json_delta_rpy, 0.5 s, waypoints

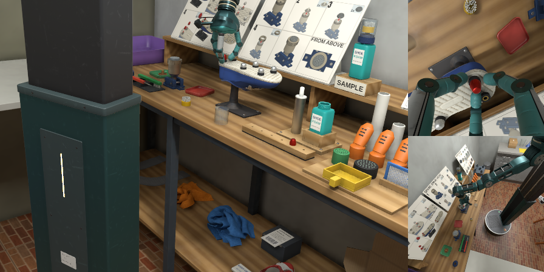R 610 47 178, 18 5 -98, 96 19 19, 29, tips 0 -24 153, 19 11 152, -19 11 153. Base. Camera -752 -640 504, 81 44 -38, 50 -86 6

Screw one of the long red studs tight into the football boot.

{"arm": {"position": {"x": 1.0, "y": -0.5, "z": 0.3}, "rotation": {"roll": -1.0, "pitch": 1.9, "yaw": 65.6}, "grip": 0.18, "thumb": {"thumb_x": 0.0, "thumb_y": 3.2, "thumb_z": -1.8}, "index": {"index_x": 0.0, "index_y": 0.2, "index_z": 0.0}, "middle": {"middle_x": -0.1, "middle_y": -0.5, "middle_z": 0.0}}, "base": {"forward": -0.3, "left": 0.0, "turn_left": 0.1}}
